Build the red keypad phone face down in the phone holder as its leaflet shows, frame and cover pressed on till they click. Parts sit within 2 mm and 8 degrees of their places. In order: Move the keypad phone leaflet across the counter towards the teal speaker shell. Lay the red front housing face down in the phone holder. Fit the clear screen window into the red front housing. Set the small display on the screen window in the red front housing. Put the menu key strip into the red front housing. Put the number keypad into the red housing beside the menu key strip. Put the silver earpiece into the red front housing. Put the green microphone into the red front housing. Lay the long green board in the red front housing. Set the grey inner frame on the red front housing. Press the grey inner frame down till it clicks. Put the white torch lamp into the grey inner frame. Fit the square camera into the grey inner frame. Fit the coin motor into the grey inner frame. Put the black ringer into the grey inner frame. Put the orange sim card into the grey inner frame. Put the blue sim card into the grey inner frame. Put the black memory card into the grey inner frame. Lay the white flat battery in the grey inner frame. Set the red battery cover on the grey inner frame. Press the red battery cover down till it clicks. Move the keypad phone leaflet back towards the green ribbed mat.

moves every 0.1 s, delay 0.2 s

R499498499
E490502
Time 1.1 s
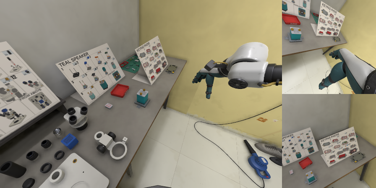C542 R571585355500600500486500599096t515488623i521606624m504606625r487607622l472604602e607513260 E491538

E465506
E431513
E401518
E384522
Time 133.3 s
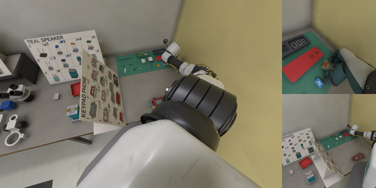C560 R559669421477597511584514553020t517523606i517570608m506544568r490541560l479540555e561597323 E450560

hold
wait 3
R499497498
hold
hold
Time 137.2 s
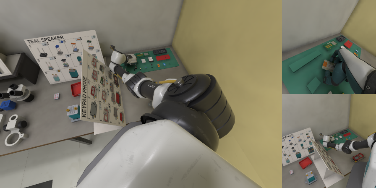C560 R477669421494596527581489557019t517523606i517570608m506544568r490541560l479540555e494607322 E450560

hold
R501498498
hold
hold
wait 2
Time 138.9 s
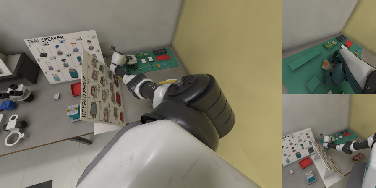C560 R477670420493596528581489558022t517521606i517571608m506544568r490541560l479540555e495608321 E450560

Rm500500505r500499504l500499503
Rm500500505r500499505
Rr500499503l500499502
Rm500500502r500500502l500500502
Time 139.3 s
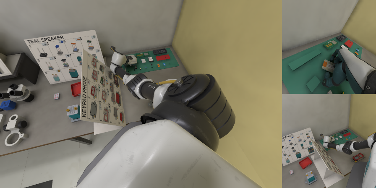C560 R477670420493596528581489558029t516517607i516577607m506543572r490540564l479539557e495608321 E450560

hold
hold
R500490498
R500485498500498500500t499497502i499503502
R501487499499489500500
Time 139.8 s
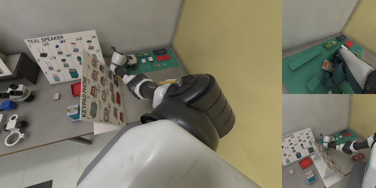C560 R477669420493596528581489558029t516517607i516577607m506543574r490540566l478539559e496608321 E450560

R502494499498479499500t500498502i499502502
R501497499498473499500
R501497499498472500500
R501497499498471500500
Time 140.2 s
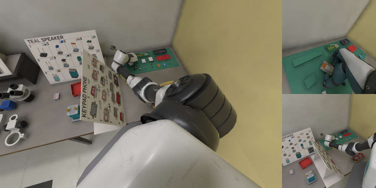C560 R477667420487596523564490576033t515514609i515580610m506543574r490540566l478539559e505614318 E450560

R500498499498472500500
R500498499498472500500
R500498499497472500500
R501497500497472499500
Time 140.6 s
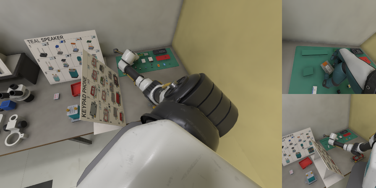C560 R477666420480597513529493596033t516514609i515580610m506543574r490540566l478539559e517616317 E450560

R500497500498472499500
R500498500498472500500
R500499499497472500500
R500498500497472499500
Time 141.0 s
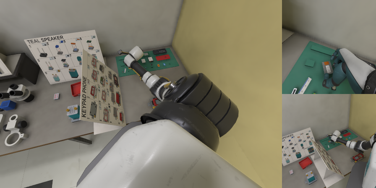C560 R477667419478598499483497599033t516514609i515580610m506543574r490540566l478539559e524614321 E450560

R500498499497472499500
R500498499498473500500
R499498499498477500500
R499498499499486500500
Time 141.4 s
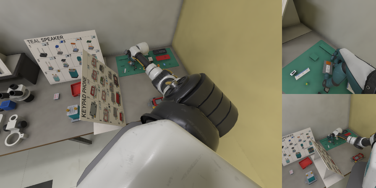C560 R477667419482598488447501585033t516514609i515580610m506543574r490540566l478539559e524607329 E450560

R500499498
hold
R500498498500500500500
hold
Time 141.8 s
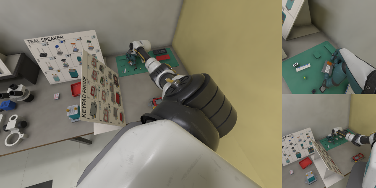C560 R477667419483597485440501580033t516514609i515580610m506543574r490540566l478539559e522604332 E450560

hold
hold
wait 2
R501503497
R501507497501499500500
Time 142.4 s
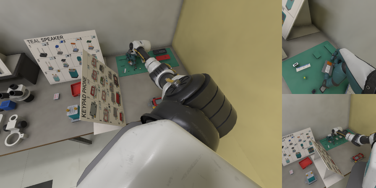C560 R476667419483597485440502580033t516514609i515580610m506543574r490540566l478539559e522603332 E450560

R501506498
hold
hold
hold
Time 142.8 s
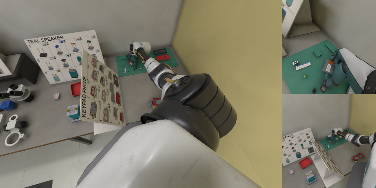C560 R477670419483598486440501580033t516514609i515580610m506543574r490540566l478539559e521603332 E450560

Rt501505498i501495498
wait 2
Rt500502499i500497500
Ri501498499
Rt500503499i501496499m500500497r500500497l501500498
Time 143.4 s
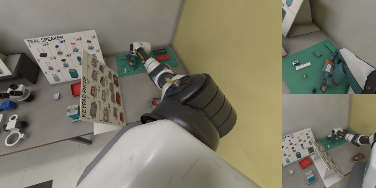C560 R477670419483598486440501580027t516518607i516575608m506543574r490540566l478539559e521603332 E450560

hold
Rt500504499m500500497r500500497l501500497
Rm500500497r500500497
Rm500500497l500500498
